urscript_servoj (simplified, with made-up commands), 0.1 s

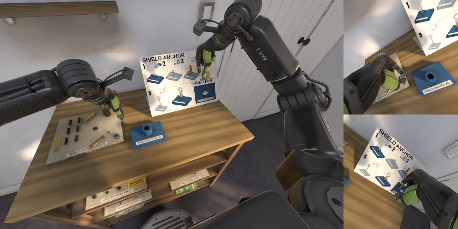R joints 82 54 -44 102 -113 101 -144, 512 -300 261, 0 0 -100, 100 0 0, 8, tips 15 30 124, 15 63 125, 6 44 75, -10 40 66, -21 39 60. L joints 98 30 -85 108 68 -85 84, 488 44 159, -8 -13 -99, -100 -4 9, 3, tips 15 -33 124, 16 -59 125, 7 -45 63, -10 -42 56, -22 -41 51. Torso joints 368. Base. Camera 99 -28 499, 66 -23 -71, -33 -94 0
right: servoj([1.4229, 0.9416, -0.7662, 1.7850, -1.9761, 1.7641, -2.5206])
right: rq_move(233)
right: set_thumb([0.015, 0.030, 0.124])
right: set_index([0.015, 0.063, 0.125])
right: set_middle([0.006, 0.044, 0.075])
right: set_ring([-0.010, 0.040, 0.066])
right: set_little([-0.021, 0.039, 0.060])
left: servoj([1.7100, 0.5305, -1.4916, 1.8934, 1.1946, -1.4775, 1.4650])
left: rq_move(246)
left: set_thumb([0.015, -0.033, 0.124])
left: set_index([0.016, -0.059, 0.125])
left: set_middle([0.007, -0.045, 0.063])
left: set_ring([-0.010, -0.042, 0.056])
left: set_little([-0.022, -0.041, 0.051])
set_torso([0.368])
set_base([0.000, 0.000, 0.0000])

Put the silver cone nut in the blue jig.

right: servoj([1.4317, 0.9411, -0.7730, 1.7810, -1.9733, 1.7643, -2.5205])
right: rq_move(234)
right: set_middle([0.006, 0.044, 0.074])
right: set_ring([-0.010, 0.040, 0.067])
right: set_little([-0.021, 0.039, 0.059])
left: servoj([1.5760, 0.6018, -1.4186, 2.0385, 1.0898, -1.2543, 1.6637])
left: rq_move(255)
left: set_thumb([0.016, -0.042, 0.121])
left: set_index([0.017, -0.050, 0.123])
left: set_middle([0.007, -0.044, 0.063])
left: set_ring([-0.010, -0.042, 0.057])
left: set_little([-0.021, -0.041, 0.051])
set_torso([0.366])
set_base([0.000, 0.000, -0.0001])
